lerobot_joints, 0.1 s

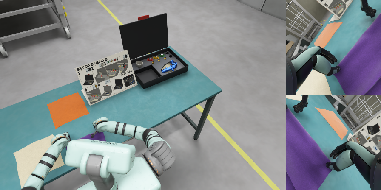R joints 40 26 -43 88 41 -83 71, 541 -106 24, 0 0 -100, 100 8 0, 20, tips 13 24 104, 18 55 105, 4 57 105. L joints 45 26 -48 82 44 -74 63, 558 88 24, 1 0 -100, -98 21 -1, 16, tips 13 -27 103, 18 -54 105, 4 -58 105. Torso joints 319. Base. Camera -223 5 1180, 57 -35 -75, -52 -85 0
{"right_j1.pos": 39.6, "right_j2.pos": 25.6, "right_j3.pos": -42.5, "right_j4.pos": 87.6, "right_j5.pos": 40.6, "right_j6.pos": -82.6, "right_j7.pos": 70.6, "right_grip.pos": 24, "right_thumb_x.pos": 12.8, "right_thumb_y.pos": 24.0, "right_thumb_z.pos": 104.1, "right_index_x.pos": 17.6, "right_index_y.pos": 54.8, "right_index_z.pos": 105.3, "right_middle_x.pos": 3.8, "right_middle_y.pos": 57.5, "right_middle_z.pos": 104.9, "left_j1.pos": 45.1, "left_j2.pos": 26.3, "left_j3.pos": -47.6, "left_j4.pos": 82.0, "left_j5.pos": 44.1, "left_j6.pos": -74.4, "left_j7.pos": 63.5, "left_grip.pos": 20, "left_thumb_x.pos": 13.5, "left_thumb_y.pos": -27.1, "left_thumb_z.pos": 103.2, "left_index_x.pos": 17.6, "left_index_y.pos": -53.6, "left_index_z.pos": 104.7, "left_middle_x.pos": 3.6, "left_middle_y.pos": -57.6, "left_middle_z.pos": 105.0, "t1.pos": 319.3, "forward.pos": 0.0, "left.pos": 0.0, "turn_left.pos": 0.0}

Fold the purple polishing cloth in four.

{"right_j1.pos": 39.5, "right_j2.pos": 25.4, "right_j3.pos": -42.7, "right_j4.pos": 87.0, "right_j5.pos": 40.2, "right_j6.pos": -81.9, "right_j7.pos": 70.4, "right_grip.pos": 28, "right_thumb_x.pos": 12.9, "right_thumb_y.pos": 21.5, "right_thumb_z.pos": 104.7, "right_index_x.pos": 17.6, "right_index_y.pos": 56.9, "right_index_z.pos": 105.9, "right_middle_x.pos": 3.8, "right_middle_y.pos": 57.3, "right_middle_z.pos": 104.9, "left_j1.pos": 44.9, "left_j2.pos": 26.1, "left_j3.pos": -47.8, "left_j4.pos": 81.5, "left_j5.pos": 43.4, "left_j6.pos": -73.5, "left_j7.pos": 63.2, "left_grip.pos": 27, "left_thumb_x.pos": 13.2, "left_thumb_y.pos": -21.7, "left_thumb_z.pos": 103.8, "left_index_x.pos": 17.7, "left_index_y.pos": -57.0, "left_index_z.pos": 105.0, "left_middle_x.pos": 3.6, "left_middle_y.pos": -57.1, "left_middle_z.pos": 104.7, "t1.pos": 319.4, "forward.pos": 0.2, "left.pos": 0.2, "turn_left.pos": 0.0}
